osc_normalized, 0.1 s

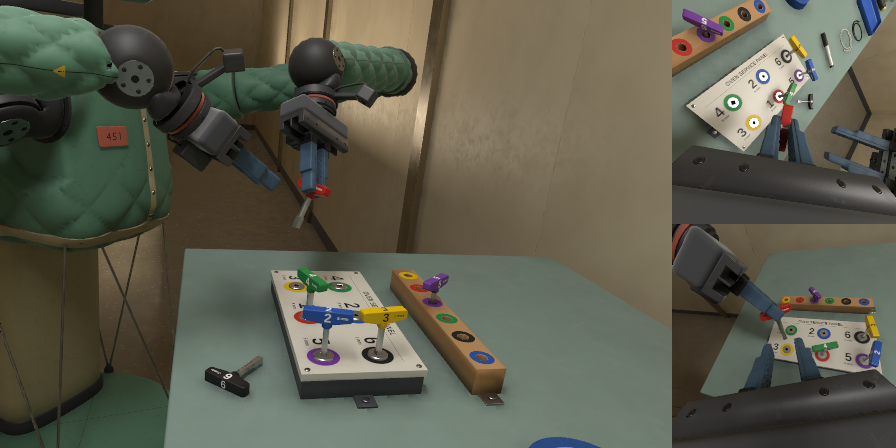R 651 -255 210, 41 69 -60, 86 -51 0, 30. L 689 -175 192, 33 -51 -79, -30 -85 43, 12. Camera 1025 -849 361, -38 88 -28, 90 43 11

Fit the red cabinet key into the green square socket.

[0.004, -0.112, 0.007, -0.038, 0.026, -0.072, 0.46, 0.030, 0.018, -0.048, 0.066, -0.016, 0.069, 1.00]
